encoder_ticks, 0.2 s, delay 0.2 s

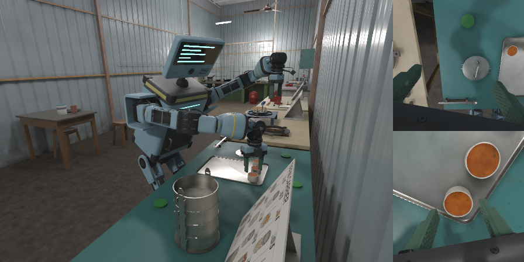R joints 115 7 -99 68 93 -81 -85, 572 -15 65, 0 0 -100, 57 82 0, 62. L joints 148 55 -95 82 -74 114 -149, 499 390 365, -1 0 -100, 0 -100 0, 110. Torso joints 415. Base. Camera 986 -897 534, -63 72 -28, 76 65 -3
3359,2129,917,2818,3105,1127,1080,62,3732,2669,970,2986,1210,3346,348,110,415,0,0,2048

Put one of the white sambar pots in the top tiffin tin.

3341,2127,912,2809,3092,1140,1076,62,3732,2669,970,2986,1210,3346,348,110,415,0,0,2048
